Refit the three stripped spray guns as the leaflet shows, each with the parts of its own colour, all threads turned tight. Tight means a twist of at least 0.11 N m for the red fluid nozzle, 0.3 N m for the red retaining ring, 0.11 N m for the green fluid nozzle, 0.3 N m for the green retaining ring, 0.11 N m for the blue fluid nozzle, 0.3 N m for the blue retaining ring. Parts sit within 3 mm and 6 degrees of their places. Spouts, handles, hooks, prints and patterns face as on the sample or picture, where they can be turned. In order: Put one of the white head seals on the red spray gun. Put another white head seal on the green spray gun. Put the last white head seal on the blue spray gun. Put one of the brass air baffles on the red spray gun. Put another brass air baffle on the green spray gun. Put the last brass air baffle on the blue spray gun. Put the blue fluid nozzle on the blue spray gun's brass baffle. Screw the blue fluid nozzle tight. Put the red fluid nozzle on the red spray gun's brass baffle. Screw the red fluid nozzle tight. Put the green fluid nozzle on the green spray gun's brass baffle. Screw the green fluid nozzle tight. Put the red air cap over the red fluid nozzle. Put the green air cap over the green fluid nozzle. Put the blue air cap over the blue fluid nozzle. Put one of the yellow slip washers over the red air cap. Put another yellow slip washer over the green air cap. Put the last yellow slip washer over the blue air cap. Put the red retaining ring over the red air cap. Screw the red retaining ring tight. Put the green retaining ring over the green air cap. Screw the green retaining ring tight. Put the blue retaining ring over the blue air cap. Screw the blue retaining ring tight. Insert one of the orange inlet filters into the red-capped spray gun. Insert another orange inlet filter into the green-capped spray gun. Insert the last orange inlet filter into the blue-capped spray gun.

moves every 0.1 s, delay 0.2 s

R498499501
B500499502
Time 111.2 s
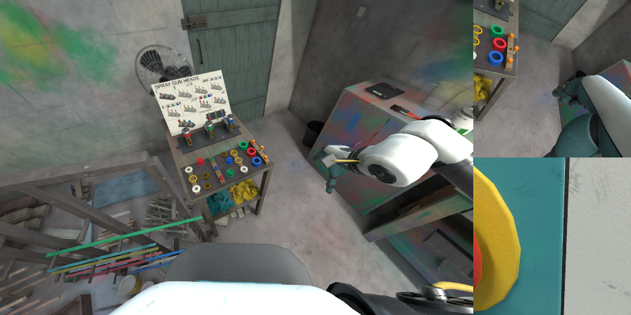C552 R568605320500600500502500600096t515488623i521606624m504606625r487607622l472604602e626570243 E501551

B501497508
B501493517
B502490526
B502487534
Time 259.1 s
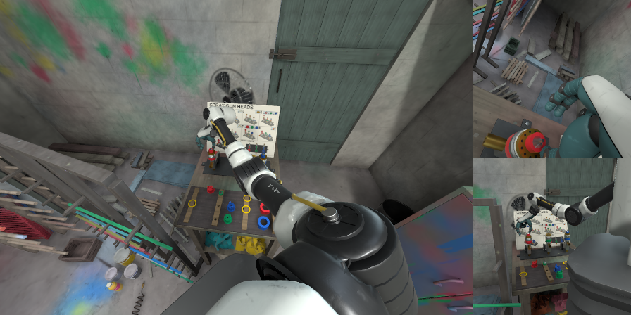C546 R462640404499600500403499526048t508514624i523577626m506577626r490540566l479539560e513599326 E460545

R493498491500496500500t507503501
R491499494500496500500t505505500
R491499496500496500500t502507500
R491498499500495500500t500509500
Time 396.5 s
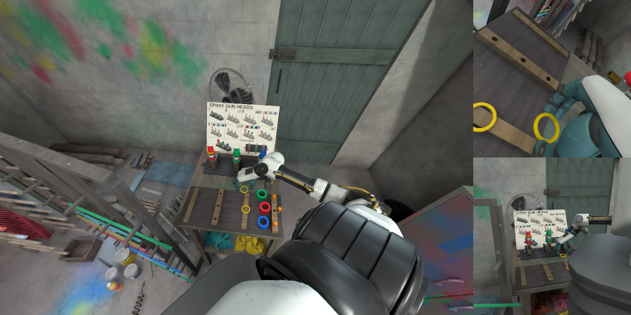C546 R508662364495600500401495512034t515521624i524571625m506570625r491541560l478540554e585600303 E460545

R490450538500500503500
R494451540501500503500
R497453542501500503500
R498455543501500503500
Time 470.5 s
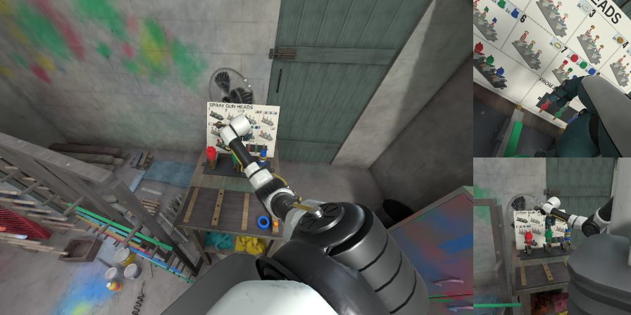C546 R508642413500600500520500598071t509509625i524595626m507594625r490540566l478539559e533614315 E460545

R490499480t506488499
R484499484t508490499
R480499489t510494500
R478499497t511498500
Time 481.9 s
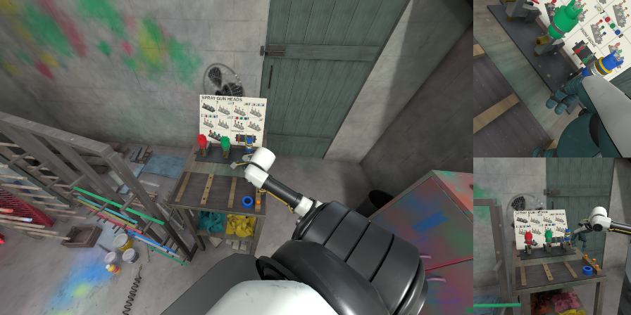C546 R514655368500600500470500595054t515512624i524581625m506581625r490540566l479539560e578617285 E460545

R500526461500483500500
R499519472499487500500
R498510486499493500500
R498504495
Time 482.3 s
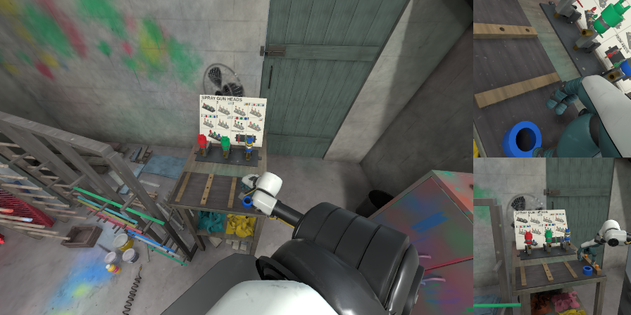C546 R514667351500600501449499586054t515512624i524581625m506581625r490540566l479539560e584616272 E460545

hold
hold
hold
hold
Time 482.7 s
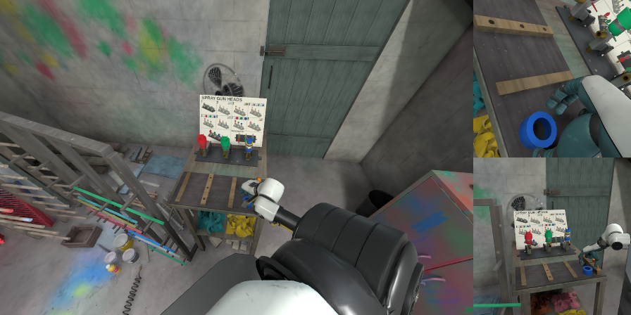C546 R514669348500600500446500584054t515512624i524581625m506581625r490540566l479539560e584616271 E460545

hold
R498499501
hold
R498500501
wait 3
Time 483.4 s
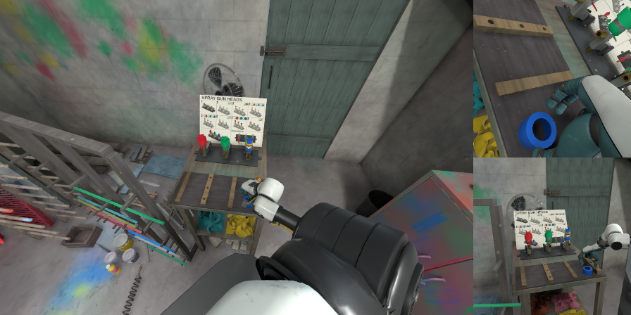C546 R514669349500600500446500584054t515512624i524581625m506581625r490540566l479539560e584617271 E460545

R498504500
R498509499
R499512499
R499511500
R499507500
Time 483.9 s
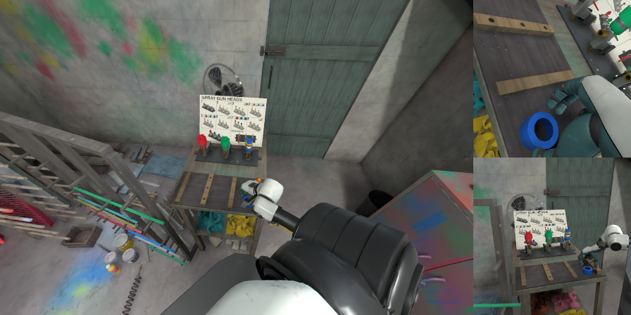C546 R514672349500600500446500584054t515512624i524581625m506581625r490540566l479539560e581618269 E460545

hold
hold
hold
Rt500505500i500495500m500495500
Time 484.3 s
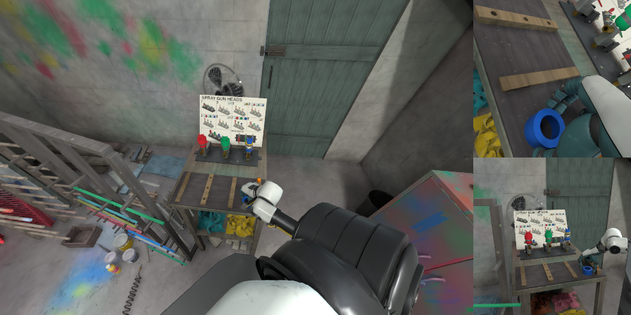C546 R514675349500600500446500584054t515512624i524581625m506581625r490540566l479539560e580619269 E460545

hold
Rt500505500i500495500m500495500
Rt500499500i500495500m500501500
Rt500503500i500499500m500499500
Rt501511499i499496499m500495499r500500498l500500498
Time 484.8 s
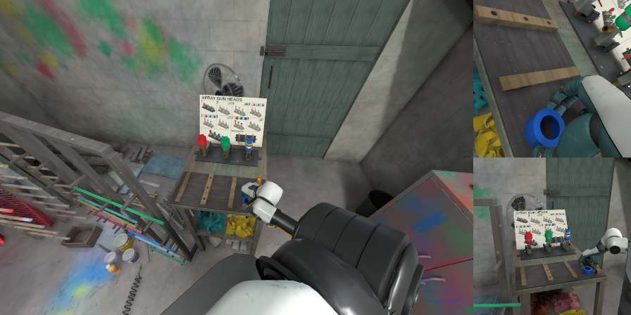C546 R514675349500600500446500584047t515515624i524576626m506578625r490540566l479539560e580619269 E460545

Rt501519497i499493499m500492498r500500497
Rt501519497i499491499m500491498l501500497
Rt501519497i499490499m500490498r500500497
Rr500500497l501501497
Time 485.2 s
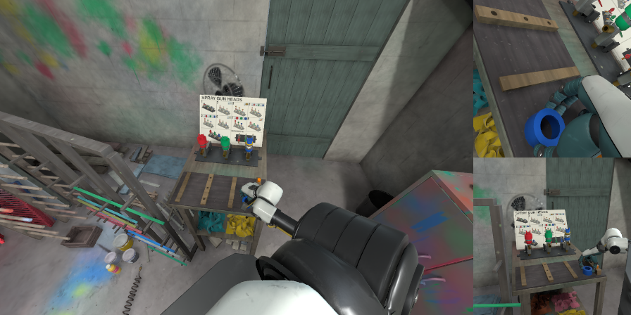C546 R514675349500600500446500584045t515517624i524576625m506577625r490540564l479539558e580619269 E460545

Rt501519496i499490498r500500497
Rr500500497l500500498
Rr500500497l500500498
hold
R498495502500498500500t502520496r499501498l500501498
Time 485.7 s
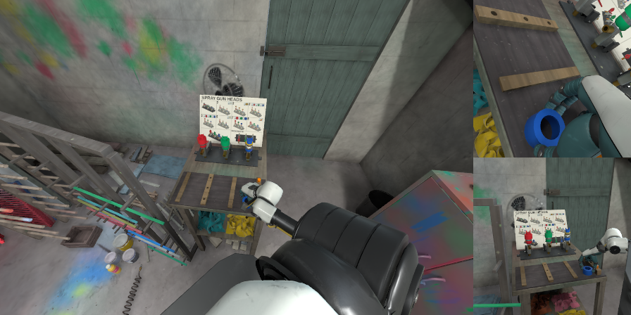C546 R514675349500600500446500584044t515517624i524575625m506576625r491540560l479540554e580619269 E460545

R498487507500495500500
R496478515500492500500
R495471524500489500500r500501499l500501499
R493464533500487500500
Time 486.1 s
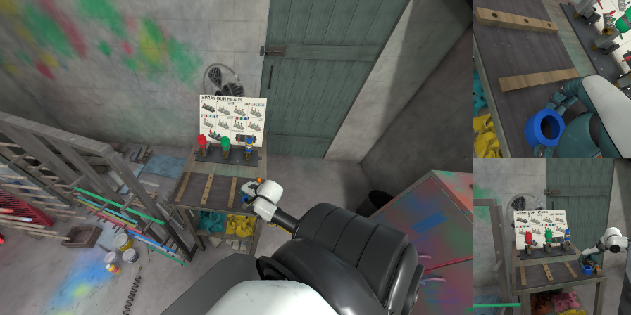C546 R514672350500600500442500582044t515517624i524575625m506576625r490541558l479541552e584616274 E460545

R492457541500484500500
R492454546500484499500r500501499
R494454549500485499500
R497456551500487500500
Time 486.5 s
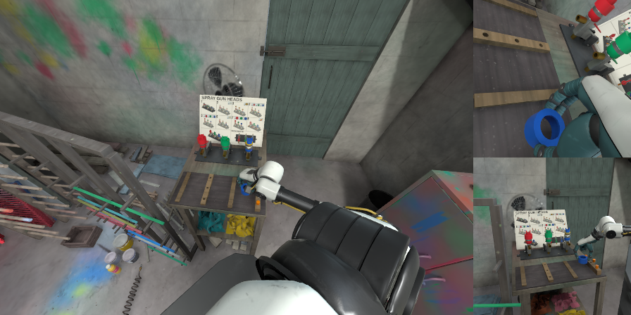C546 R511658364500600500428500569044t515517624i524575625m506576625r490542557l478542551e588602296 E460545

R501457553500489500500
R504459553500491500500
R507461554500493500500
R509463555501494500500
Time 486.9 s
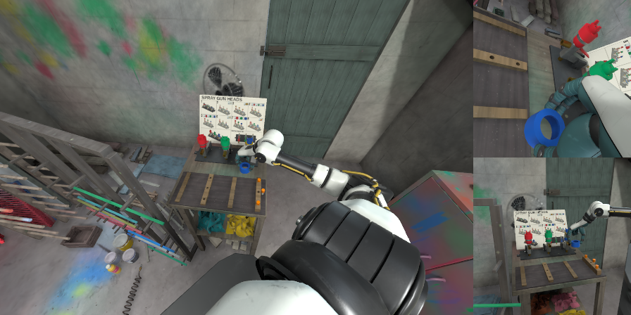C546 R511641384501600500417500556044t515517624i524575625m506576625r490542556l478542551e582595312 E460545

R509465554501495500500
R509468552501495500500
R508474547500496500500
R508482541500496500500
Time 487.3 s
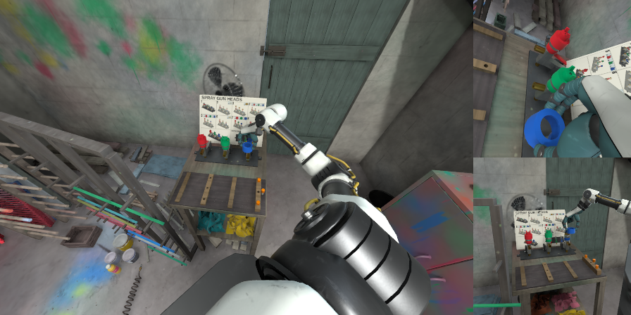C546 R515628405500600500413500549044t515517624i524575625m506576625r490542556l478542551e564595324 E460545

R505498526
R502512512
R501514502
hold
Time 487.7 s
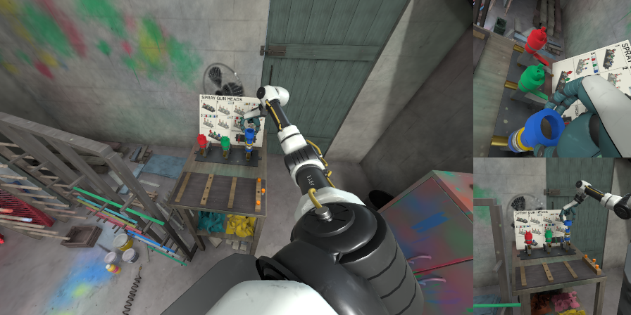C546 R517624419499600499411500545044t515517624i524575625m506576625r490542556l478542551e549590332 E460545

hold
hold
hold
hold
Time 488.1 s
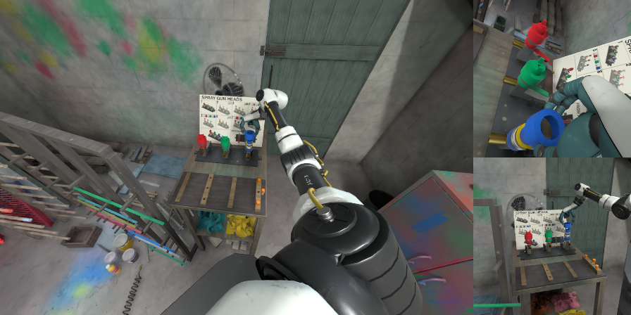C546 R517627420500600500411500545044t515517624i524575625m506576625r490542556l478542551e549590333 E460545

hold
R501497496
hold
hold
R500497498
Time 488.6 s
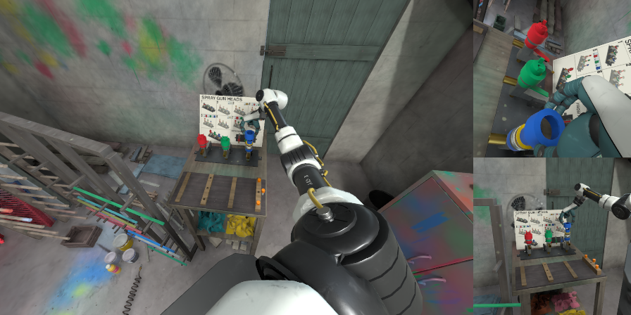C546 R518627419500600500411500546044t515517624i524575625m506576625r490542556l478542551e550591332 E460545

hold
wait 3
R500499498
R500501498
R500503498
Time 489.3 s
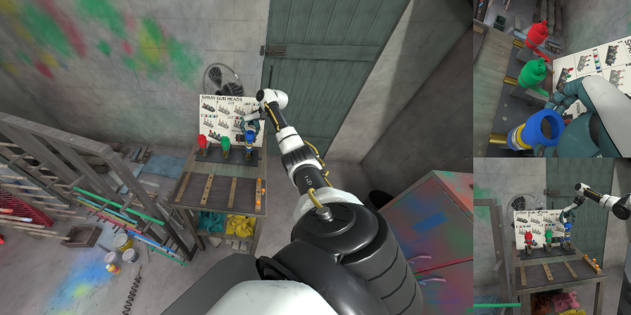C546 R518627419500600500411500546044t515517624i524575625m506576625r490542556l478542551e549591332 E460545

R500504498
R500504498
R500504498
R500504498
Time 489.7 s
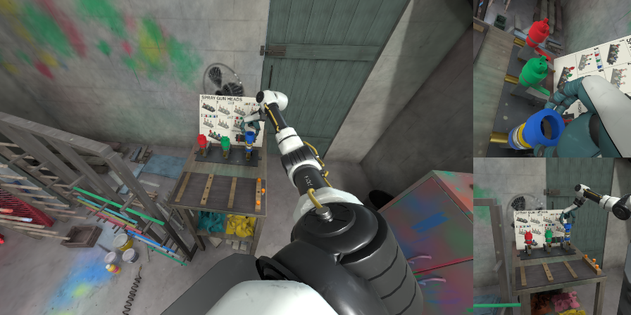C546 R518629419500600500411500546044t515517624i524575625m506576625r490542556l478542551e549591332 E460545

R500504498
R499504498
R499504498
R499504498
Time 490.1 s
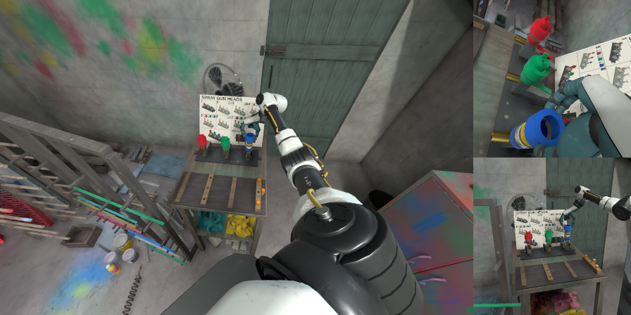C546 R518632419500600500411500546044t515517624i524575625m506576625r490542556l478542551e549592332 E460545

R500504498
R500504498
R501504498
R500504498
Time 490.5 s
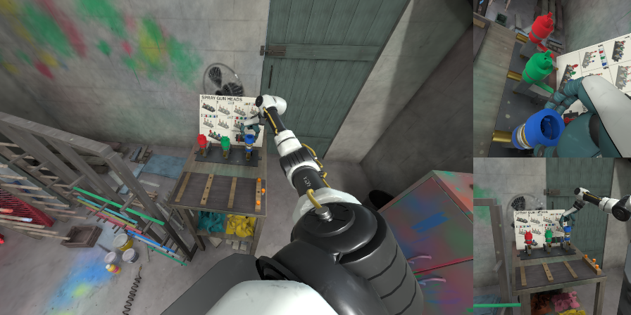C546 R518634419500600500411500546044t515517624i524575625m506576625r490542556l478542551e548592331 E460545

R500504498
R500504498
R500504498
R500504497
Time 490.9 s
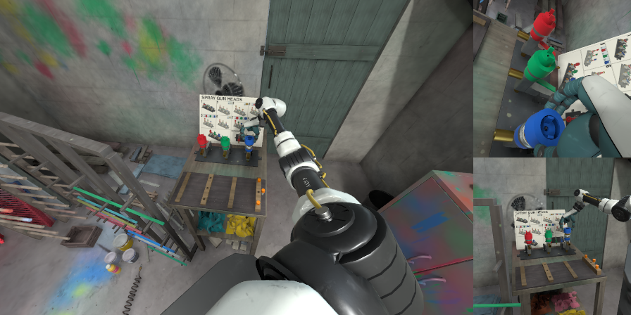C546 R518637419500600500411500545044t515517624i524575625m506576625r490542556l478542551e548593331 E460545

R500504497
R500504498
R500506498
R500498498
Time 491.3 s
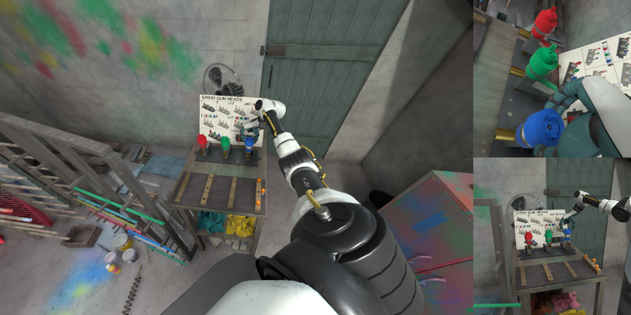C546 R518638420500600500411500546044t515517624i524575625m506577625r490542556l478542551e547593331 E460545

hold
hold
hold
hold
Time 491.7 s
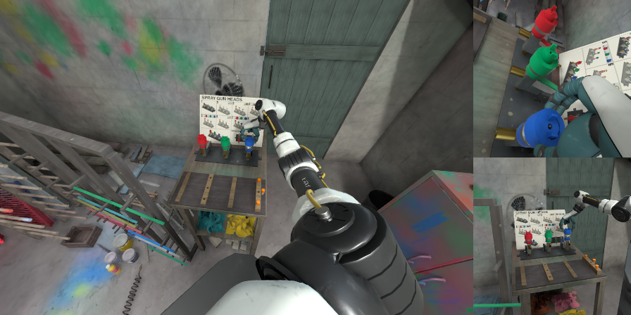C546 R518639419500600500411500546044t515517624i524576625m506577625r490542556l478542551e547593331 E460545

hold
R500496497501500500500
R499497497503500499500
R499497497505500498500
